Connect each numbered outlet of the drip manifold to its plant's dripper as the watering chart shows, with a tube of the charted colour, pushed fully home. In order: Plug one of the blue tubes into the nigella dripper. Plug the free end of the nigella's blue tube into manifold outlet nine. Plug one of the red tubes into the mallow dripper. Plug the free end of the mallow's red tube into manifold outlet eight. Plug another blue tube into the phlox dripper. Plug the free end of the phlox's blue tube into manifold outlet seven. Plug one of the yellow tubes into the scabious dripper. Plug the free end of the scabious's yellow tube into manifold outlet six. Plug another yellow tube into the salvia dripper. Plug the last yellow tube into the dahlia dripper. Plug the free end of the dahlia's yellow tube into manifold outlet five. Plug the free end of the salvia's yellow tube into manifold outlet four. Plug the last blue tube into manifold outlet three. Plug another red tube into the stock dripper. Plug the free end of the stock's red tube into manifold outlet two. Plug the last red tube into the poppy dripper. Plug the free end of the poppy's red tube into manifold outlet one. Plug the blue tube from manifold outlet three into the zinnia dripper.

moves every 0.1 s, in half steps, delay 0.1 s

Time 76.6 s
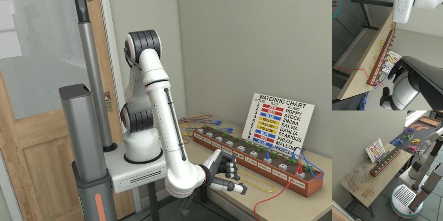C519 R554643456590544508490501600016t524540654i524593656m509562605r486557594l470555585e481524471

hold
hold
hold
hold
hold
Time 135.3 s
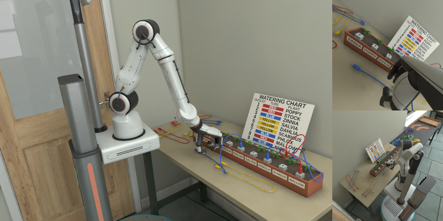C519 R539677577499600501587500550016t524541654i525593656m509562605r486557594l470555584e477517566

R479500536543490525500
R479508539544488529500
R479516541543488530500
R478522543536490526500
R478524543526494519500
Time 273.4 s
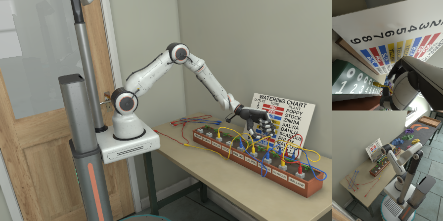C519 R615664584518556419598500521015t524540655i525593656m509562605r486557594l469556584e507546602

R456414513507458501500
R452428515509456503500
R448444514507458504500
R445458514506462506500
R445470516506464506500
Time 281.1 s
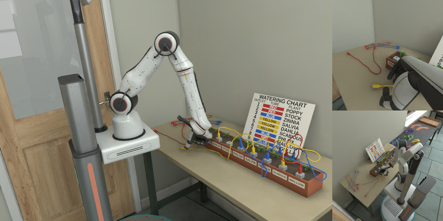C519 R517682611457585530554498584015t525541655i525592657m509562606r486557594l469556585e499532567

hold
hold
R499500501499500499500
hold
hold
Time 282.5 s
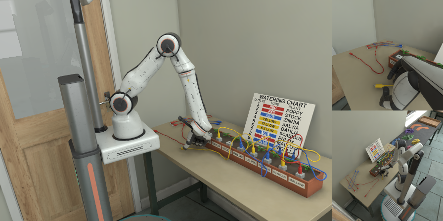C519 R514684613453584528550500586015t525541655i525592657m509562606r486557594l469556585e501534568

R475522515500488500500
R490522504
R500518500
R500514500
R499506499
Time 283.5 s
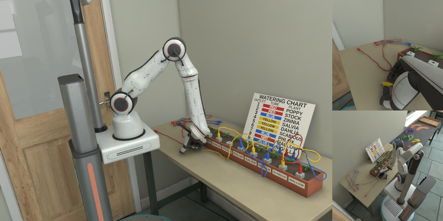C519 R508691616451584523542500591011t525543654i525589656m509562606r486557594l469556585e507540572

R500502500i500496501
Rt499503501i500496501
Rt499503500i500496500
Rt499504500i500495500
Rt499504500i501495500
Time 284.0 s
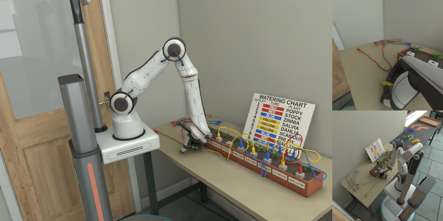C519 R508691616451584523542500591005t526546655i526584657m509562605r486557594l469556585e507539572

Rt499504500i501496500
Rt499500500i499500500
Rt499505498i500495498m500500498r500500498l501500498
Rt500510496i502490495m500500495r500500496l501501496
Rt501515494i503486493r500500496
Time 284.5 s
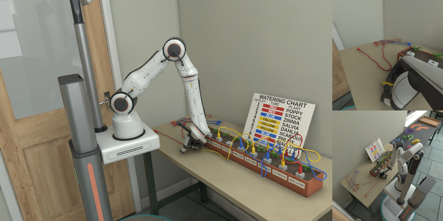C519 R508691616451584523542500591000t525549654i526580656m509562605r486557593l469556584e507540572

Ri503487493m500500495r500500496l501501496
Ri502487493m500500496r500500496l501501497
Rt500515493m500500496r500501496l501501497
Rm500500496r500501496l500501497
Rm500500496r500501496l500501497
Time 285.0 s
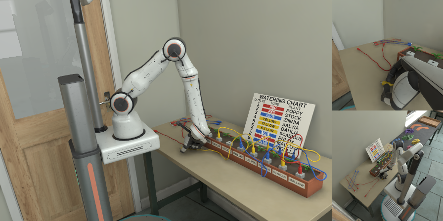C519 R508691616451584523542500591000t526550654i527578656m509562597r486557587l470558578e507540572

R497498500t501517492i502484492m500500496r500501496l500501497
R497490500t501518491i502483491m500501496r499501496l500501497
R500478500t501517492i502485492m500501497r499501497l500501497
R500466500t501513494i501488494m500501497r499502498l500501497
R506446491499502496500t501509496i500492496m500501497r500502498
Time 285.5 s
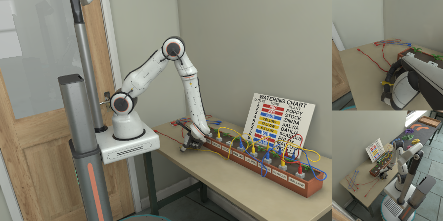C519 R508690616451584523542500591000t525550655i530578657m509562591r486559581l469559574e505538572

R521420476496508487500m500501498r500502499
R533402463495512482500t501510496i501491495m500501500
R535398458493512479500t501512495i501489494l500499501
R539400454491514478500t502514494i502487493
R540406450491514478500t502516493i503486492
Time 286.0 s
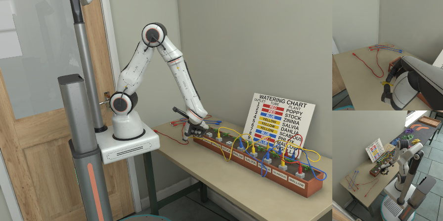C519 R514670610462590523548498588000t524551655i527578657m509564588r486561579l469560571e482519570

R546410444491516475500t502517492i503484491l501500500
R548416438490516473500t502519490i502482489
R550424434488516475500
R554430430488518472500
R557434427487520471500
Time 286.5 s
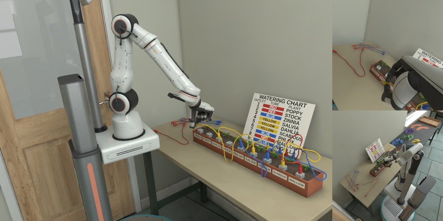C519 R529644593491598518561491579000t524551655i527578657m509564589r486561579l469559572e452509573

R557438424487522471500
R558440425487522471500
R558442425485522469500
R560442424484522468500
R561442425484522468500
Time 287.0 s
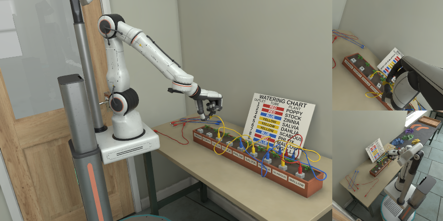C519 R545627572522598505572481567000t524551655i527578657m509564589r486561579l469559572e437508578

R567444431485522469500
R571446438485522469500
R581446445485524469500
R588448455484524471500
R593454470484522473500
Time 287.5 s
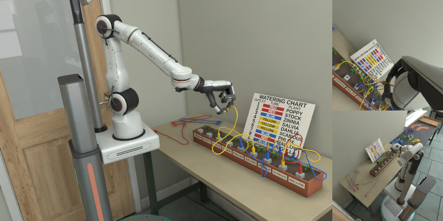C519 R565612553547587486577467555000t524551655i527578657m509564589r486561579l469559572e435508579

R590462484487520476500
R589468494490518479500
R583476503491516483500
R577486510490514487500
R570496517490512490500
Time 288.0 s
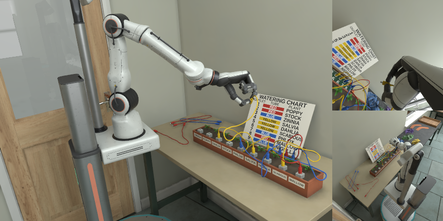C519 R590602548557576468580459544000t524551655i527578657m509564589r486561579l469559572e446508575

R564506523491512492500
R556518529491512494500
R549528533491512497500
R540538539493512502500
R532546542493514504500
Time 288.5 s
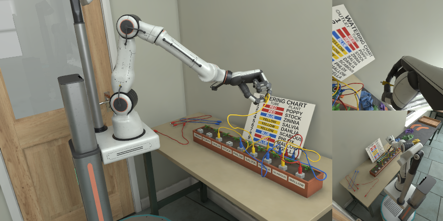C519 R606603552556571457582458538000t524551655i527578657m509564589r486561579l469559572e460511575

R525554546492514506500
R518562548492514509500
R515572551490516510500
R509580554490518513500
R507590556490518516500
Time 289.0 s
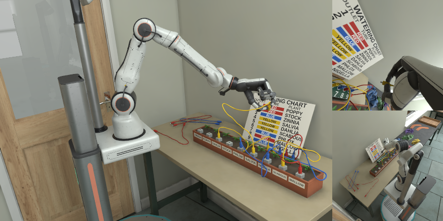C519 R613618563544572446590466529000t524551655i527578657m509564589r486561579l469559572e476516580

R504598557490520519500
R502604552492522520500
R498608545492520520500
R496610538492518520500
R496600530492516517500
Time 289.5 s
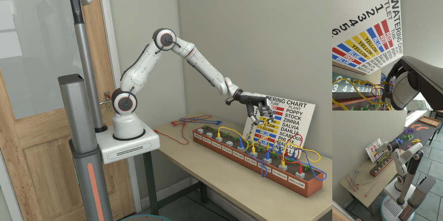C519 R614644577520573434598484512000t524551655i527578657m509564589r486561579l469559572e497531593

R495586523493514516500
R495572517495512511500
R496552510497508506500
R499528504500504503500t503516492i503484490
R499508501t503517491i503483489
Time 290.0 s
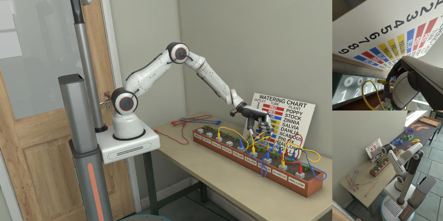C519 R612670583499569428600499497000t524551655i527578657m509564589r486561579l469559572e510549602

Rt503516492i503484490
Rt502511495i502488494m500500499
Rt501508496i499491495
hold
Rm500500501
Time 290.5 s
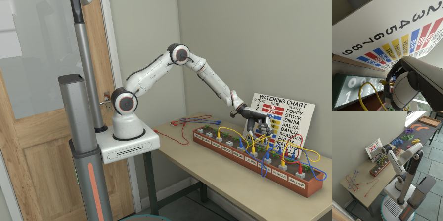C519 R612671583498570428600500497000t524551655i528578657m509564588r486561579l469559572e510550602

Rt502509496
hold
hold
R499476496
R496446493
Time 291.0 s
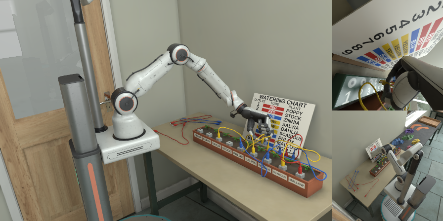C519 R612671583498570428600500497000t525551655i526578657m509564589r486561579l469559572e510550602

R496416490499500499500t501510495i502490494
R494398489t501509496
R493388485497502500500t501511495i502489493
R491384480t502513494i503487492
R485388475497502500500t502515493i503485491
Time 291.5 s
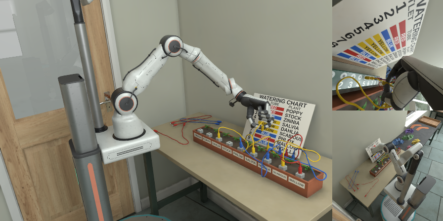C519 R611652581499569428600498498000t524551655i526578657m509564589r486561579l469559572e501537598

R481388468t502517492i503484490
R474392458496504501500t503519491i504482489
R468394450496504501500
R465402444
R462406438497504500500
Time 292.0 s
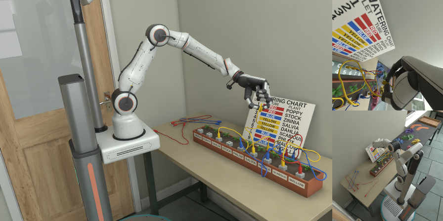C519 R605619571499567426600498496000t524552655i526578657m509564589r486561579l469559572e486522591

R458412434
R454420430496504501500
R445444422
R441478415497504503500
R442522416499504504500
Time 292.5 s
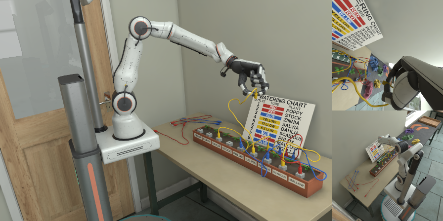C519 R593598553498566425600497495000t524552655i526578657m509564589r486561579l469559572e467513582

R452562431499502504500
R472594457500502506500
R495608485500500506500
R519608515
R536596540501498501500
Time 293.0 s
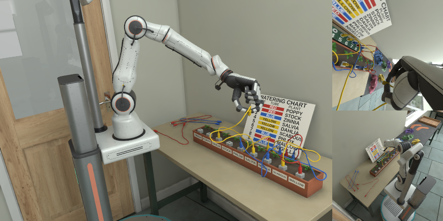C519 R583615538494566425600501493000t524552655i526578657m509564589r486561579l469559572e467512579

R551576563503496500500
R556560577501494499500
R559548588501492496500
R561542592501492496500
R555544592501494496500
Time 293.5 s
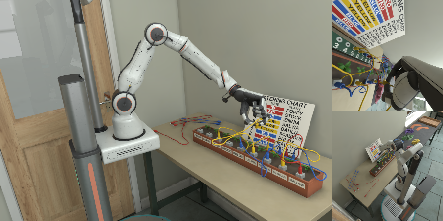C519 R597636555496566425600502496000t524552655i526578657m509564589r486561579l469559572e487523586

R550552590501494496500
R540566583503494497500
R531578574503494497500
R521584556503494497500
R512582537
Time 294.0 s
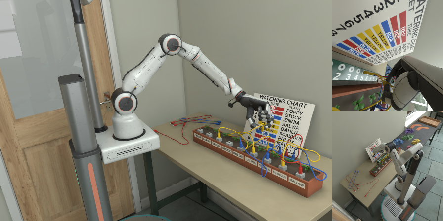C519 R610653578499567426600501500000t524552655i526578657m509564589r486561579l469559572e502538598

R505574518
R502560510
R500534503
R499514501
R500500500501498499500t503517491
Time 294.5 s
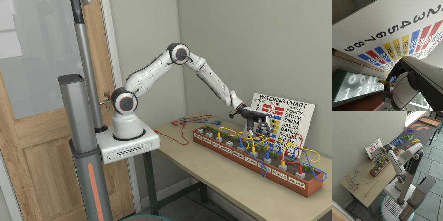C519 R612670583501567426600500501000t524552655i526578657m509564589r486561579l469559572e510549602

Rt502513494i503486492m500500499
Rt501508496i502490494r499501499l500501499
R497500500i502491494
Rl501500500
Rm500500501
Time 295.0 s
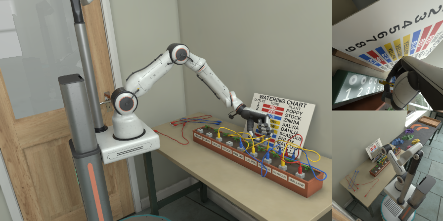C519 R612671583502568426600500502000t524551655i526578657m509564588r485562579l468560571e510549602

R499498499
R499504496t501507497i501491495
R498512493i501492495
R497518492t501506497
R497518492i502492496
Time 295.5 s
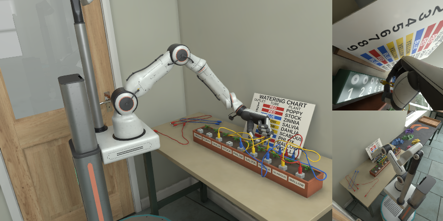C519 R612673582502568426600500502000t524551655i526578657m509564589r485562579l469560571e510550602

R497516494
R497512497t501506498
R499508496i501493496
hold
R500502497t501507497i501492495r500500501
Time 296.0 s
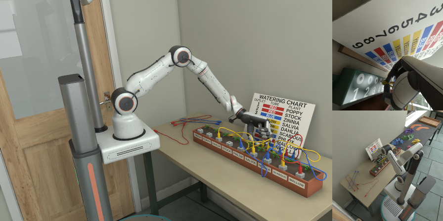C519 R612676581502568426600500502000t524551655i527578657m509564589r485562579l469560571e512552602

Rt501509496i501490494
R499502501t501508497i501492495
R497502506t502509496i502490494
R497502509t502510496i502489494
R497502511t503512495i503488493
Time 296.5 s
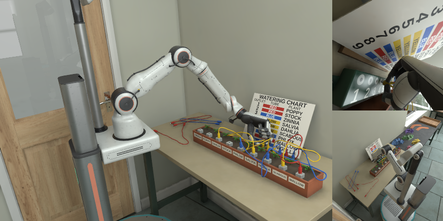C519 R612677582502568426600500502000t523551655i526578657m509564589r485561580l469560572e512553602

R497504511t503513494i503487492
R497504511i503486491
R496504510t503513494
hold
hold
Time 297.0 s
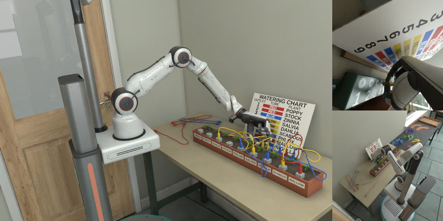C519 R612677584502568426600500502000t523551655i528578657m509564589r485561580l469560572e512554603

hold
Rt504516492i502483489l500500501
R494504503t505525487i503476483m500500501r500499500
R496506504t507527485i506474481
R494510503t506528485i506473481
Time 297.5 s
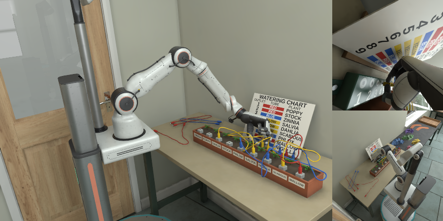C519 R612677584502568426600500502000t523551655i526578657m509564589r485561580l468560572e512554604

R494514503r500501499
R493516502m500500499l501500500
R492516503
R492516503
R492516503
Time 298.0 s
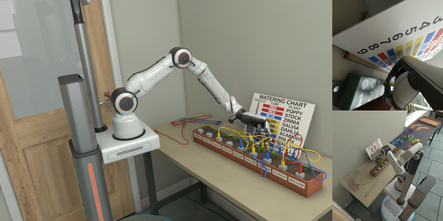C519 R612678585502567426600499502000t522552655i526579658m509564589r486562579l468560572e512555604

R494514503
R496512504
R497512503
R496512501
R494512500
R494508500
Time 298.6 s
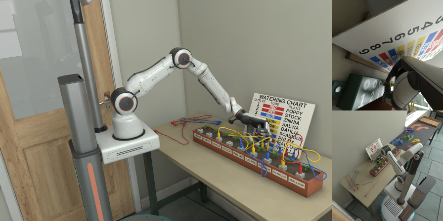C519 R612679585502567426600499502000t522552655i526579658m509564589r486562579l468560572e513555604

R494504500
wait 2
R496502501t503515493i503485492
R497502500t499500500i500499500
R497502500t500499500i500501500
Rt500498500i499502500
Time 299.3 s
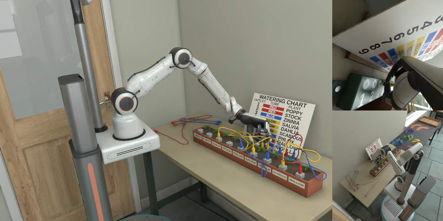C519 R612679585502568426600500502000t522552655i527579658m509564589r486562579l468560572e513555604

Rt500497500i499503500
Rt500497500i499503500
Rt501496500i499506499m500498506r500497504l501497503
Rt502498500m500497510r500498504l500498504
Ri500503499m500497511r500497509l501497508
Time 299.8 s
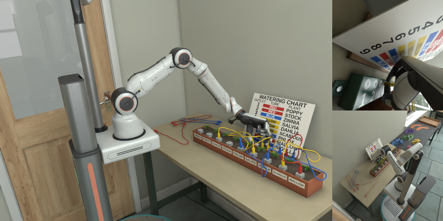C519 R612679585502568426600500502005t522547655i525584658m509563590r486561580l469559573e513555604

Rm500500505r500499506l501500505
Rm500500503l501500503
R499496501t501499500i500502500m500500503r500500503l501500502
R499486507t501494499i499506499m500500503r500500503l500500502
R499474516m500500503r500500503l500500502
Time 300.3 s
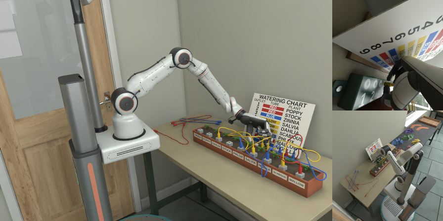C519 R612679585502568426600500502007t524546655i525587657m509561601r486558589l469556581e513555604

R499470521t500496500m500501503r500500503l500500502
R498470523r500499502
R499472524l501499502
R499464524i500501500
R493436524501498501500
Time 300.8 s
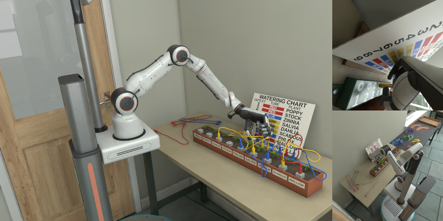C519 R612672590502568427600499502015t524540655i524593656m509561605r486557593l469556584e510551606

R485402527503494503500
R475384534506492503500i500499500
R468392544507492504500
R460408564507492507500
R449430581509490508500
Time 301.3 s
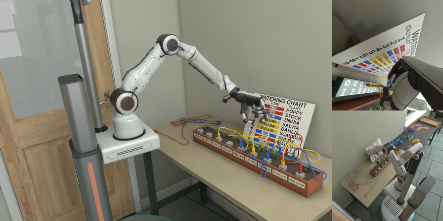C519 R608648600506571429600500508015t524540655i524593656m509562605r486557594l470555585e497535604

R442456594510488510500
R439476597510488510500
R437492600510488510500
R437500603513488510500t500497500i500503500
R435502604513488510500t499491500i499509500
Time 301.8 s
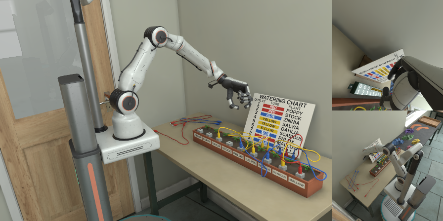C519 R595638623509576436598505519015t524540655i524593656m509562605r486557594l470555585e484526607

R435502602512488511500t497487509i497513510
R435500602512486511500t496487517i498512518
R437500603513486510500t499490517
R437498603513486510500t500494510i500504508
R437500600514486511500t501497503
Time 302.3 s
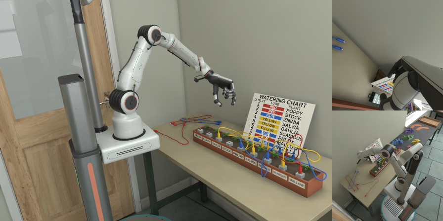C519 R578638652510583445594510533039t521525668i522609671m509562605r486557594l470555585e476525613

R437500603516488510500
R438502601514488508500t500500499
R437516600513486510500t500502499
R439530597513486510500t500501500
R446554584510488510500t499500501
